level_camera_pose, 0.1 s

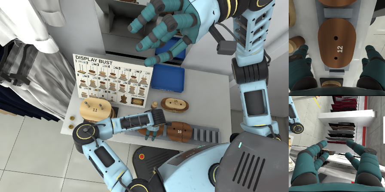R 23 239 182, -86 25 -45, -23 -97 -10, 44, tips 19 -30 131, 19 30 131, -19 30 131, -19 -30 131. L 126 931 152, 0 100 0, -13 0 -99, 112, tips 19 75 126, 19 -75 126, -19 -75 125, -19 75 125. Base. Camera 1006, 9 94 34, 100 -9 0
R506560295414525455477403490044t500500500i500500500m500500500r500500500 L532733288500600500487500401112t500500500i500500500m500500500r500500500 B500500500

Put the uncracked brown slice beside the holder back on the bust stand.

R506560295414525455477403489045m500501500r500499500 L532739288500600500487500401112t500496502i500506503m500507503r500494503
